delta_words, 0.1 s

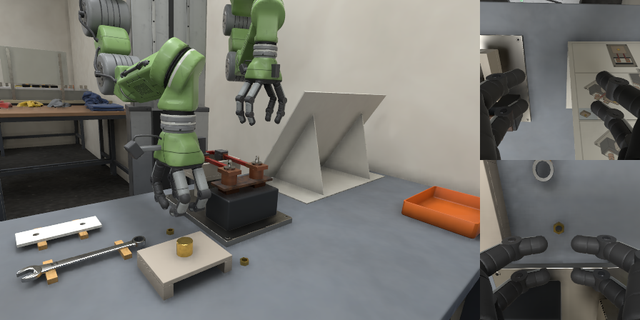R -102 230 502, 0 100 -1, -64 1 77, 21, tips 19 -18 131, 18 18 131, -18 18 131, -18 -18 131. L 58 81 768, 0 100 1, 78 0 63, 72, tips 18 44 146, 18 -44 147, -18 -44 147, -18 44 147. Base. Camera 271, 1 25 97, 100 -5 0

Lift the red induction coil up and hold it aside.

R up 5 near 1 tipaway 0 open 1t500500500i500500500m500500500r500500500 L left 25 up 9 near 60 tipnear 1 open 1t500499500i500500500m500500500r500500500 B500500500
